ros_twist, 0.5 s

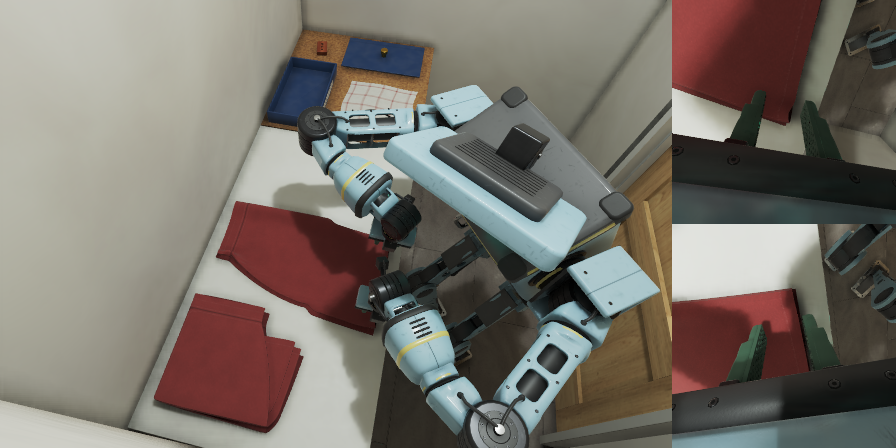R 287 -126 57, -6 -25 -97, -81 58 -10, 39. L 403 37 58, 0 -17 -99, -81 58 -10, 38. Base. Camera 638 330 1059, -21 -48 -85, -92 39 0

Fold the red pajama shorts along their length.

right_twist: {linear: {x: 0.001, y: -0.004, z: -0.038}, angular: {x: 0.00, y: 0.00, z: 0.00}}
right_gripper: {position: 0.039}
left_twist: {linear: {x: -0.012, y: -0.026, z: -0.038}, angular: {x: 0.00, y: 0.00, z: 0.00}}
left_gripper: {position: 0.038}
cmd_vel: {linear: {x: 0.000, y: 0.000}, angular: {z: 0.000}}
